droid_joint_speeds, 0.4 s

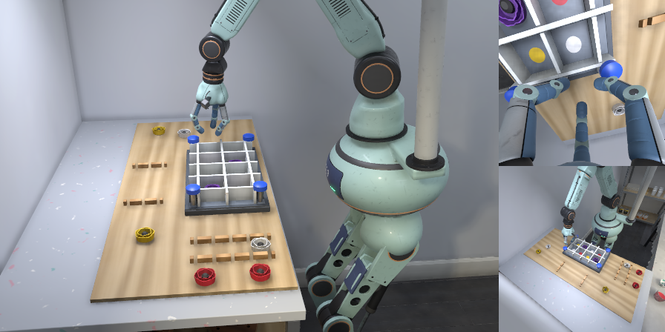R joints 18 23 117 -2 29 28, 418 -151 104, 7 -7 -99, 70 -70 10, 40, tips 0 -28 147, 24 14 147, -24 14 147. Torso joints 300. Base. Camera 453 1255 685, -9 -89 -45, -99 11 0

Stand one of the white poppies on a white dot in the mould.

[0.35, 0.42, -0.79, 0.19, 0.51, -0.52, 0.72, 0.000, 0.000, 0.000, 0.000, 0.000, 0.000, 0.000, 0.000, 0.000, 0.000, 0.000, 0.000, 0.000]
